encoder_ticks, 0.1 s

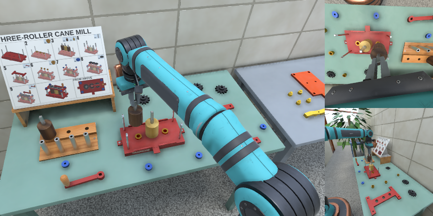R joints 6 1 90 0 89 5, 665 -58 243, 1 0 -100, 18 98 0, 11. Camera 127 289 869, 51 -47 -72, -65 -76 4
2111,2058,3073,2050,3056,2100,11

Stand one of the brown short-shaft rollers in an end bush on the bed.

2116,2053,3132,2049,3004,2093,0
